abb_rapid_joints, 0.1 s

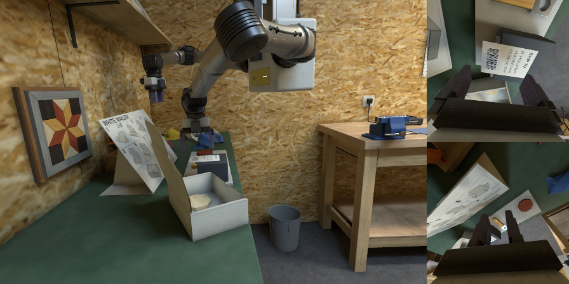R joints 104 33 -108 95 100 -78 102, 552 -150 306, 0 0 -100, -67 -74 0, 30. L joints 92 42 -120 119 76 -65 -23, 416 186 144, 0 1 -100, -98 22 0, 94. Torso joints 473. Base. Camera 528 1013 343, -20 -95 -22, -98 21 -6
T_ROB_R: MoveAbsJ [103.6,32.5,-108.3,95.3,100.5,-78.4,102.1], vmax, fine, tool0;
T_ROB_R: g_MoveTo 29.7;
T_ROB_L: MoveAbsJ [91.6,42.2,-119.9,119.3,75.9,-64.8,-22.5], vmax, fine, tool0;
T_ROB_L: g_MoveTo 93.8;
Set_torso [473.0];
Set_base [0.0,0.0,0.0];

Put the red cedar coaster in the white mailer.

T_ROB_R: MoveAbsJ [103.2,32.6,-108.4,95.3,100.2,-78.1,102.1], vmax, fine, tool0;
T_ROB_L: MoveAbsJ [90.3,33.7,-118.4,119.5,75.3,-65.9,-21.0], vmax, fine, tool0;
Set_torso [476.6];
Set_base [0.1,-0.1,0.0];
